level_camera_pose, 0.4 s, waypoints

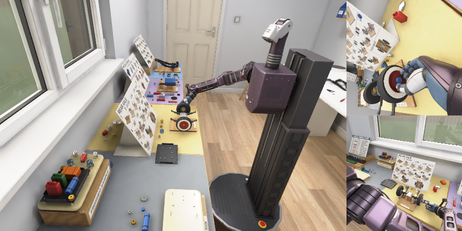R 92 667 1256, -3 1 -100, -71 71 3, 22, tips 13 22 104, 20 59 105, 5 55 105, -8 33 55, -18 32 49. Base. Camera 734, 2 50 86, 100 -3 0
R523667564497501400429571503022t500500500i500500500m500500500r500500500l500500500 B500500500

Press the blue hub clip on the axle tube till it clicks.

R520668565497501400429571503020t500502500i500498500m500498500l500501500
